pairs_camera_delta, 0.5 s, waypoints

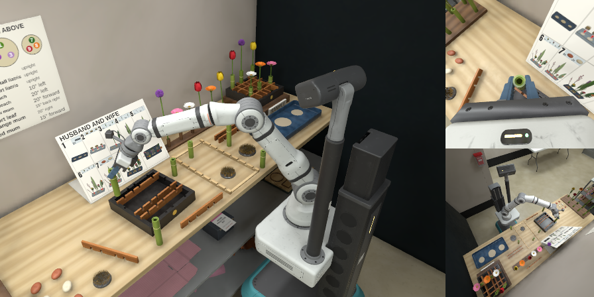R -413 91 1344, -60 66 44, -5 -58 81, 22. Base. Camera 1034, -2 -81 -58

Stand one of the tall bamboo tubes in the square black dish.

position x=+1 y=+18 z=+13 grip=-21 | base forward=+0 left=+0 turn_left=+0.0
